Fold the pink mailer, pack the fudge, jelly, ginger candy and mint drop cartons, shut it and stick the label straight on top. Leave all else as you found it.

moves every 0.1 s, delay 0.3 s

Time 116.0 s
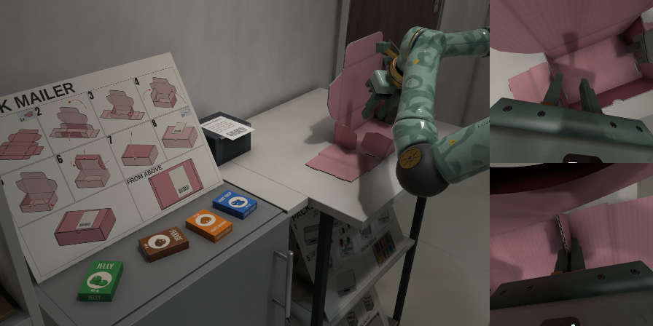C529 R599634547484598515568500573003e678579556 L575613510474586543595515527031e576602423

L490509497511483502500
L492517503505494503500
L494522505503500503500
L495523504503501503493
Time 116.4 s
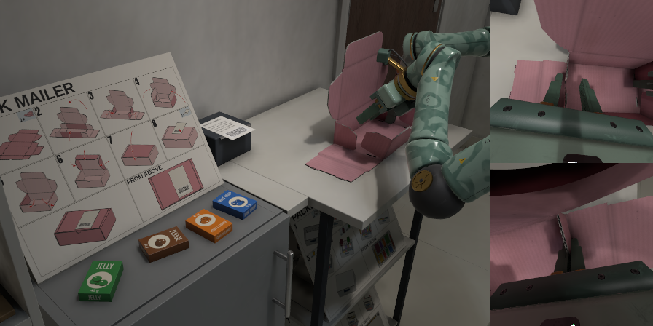C529 R599634547484598515568500573003e678579556 L569613505452573548572502570031e581609418

L496521503503500503500
L498517503502500502500
L499510502501501501500
hold
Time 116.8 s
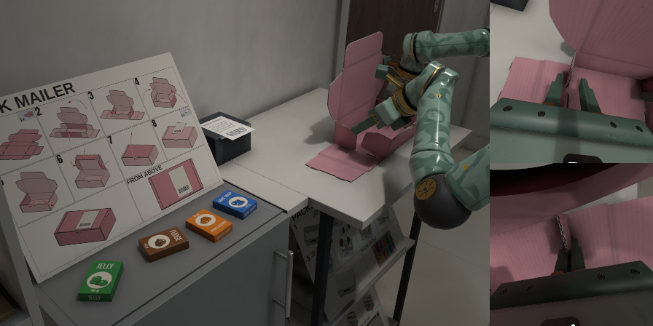C529 R599634547484598515568500573003e678579556 L567621506446568550568500573024e581610413

L499501500500500500500
hold
L500501501500500500497
L500501501500499500500
